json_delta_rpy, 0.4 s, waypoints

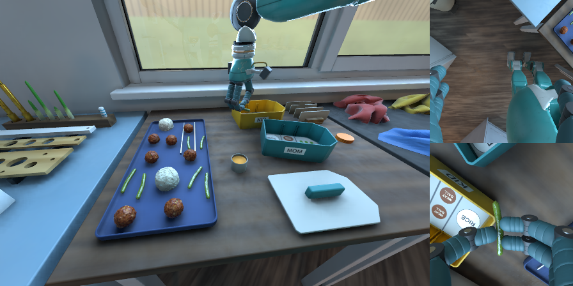R 423 -443 84, -1 -7 -100, -6 100 -7, 3, tips 0 -13 130, 12 7 131, -12 7 129. L 298 239 424, 0 0 -100, 0 -100 0, 126, tips 0 75 145, 12 -74 147, -12 -74 147. Base. Head -46 36. Camera 169 -63 266, 57 -58 -58, -72 -70 0

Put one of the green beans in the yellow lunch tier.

{"right": {"position": {"x": -12.0, "y": -102.4, "z": 0.0}, "rotation": {"roll": -2.2, "pitch": -0.2, "yaw": -32.7}, "grip": 0.00, "thumb": {"thumb_x": 0.0, "thumb_y": 2.2, "thumb_z": -1.5}, "index": {"index_x": 0.0, "index_y": -4.8, "index_z": -2.9}, "middle": {"middle_x": 0.0, "middle_y": 0.0, "middle_z": 1.0}}, "left": {"position": {"x": 0.8, "y": 0.3, "z": -0.3}, "rotation": {"roll": -0.1, "pitch": 0.1, "yaw": 0.0}}, "base": {"forward": 0.0, "left": 0.1, "turn_left": 0.0}, "head": {"pan": 0.4, "tilt": 0.0}}
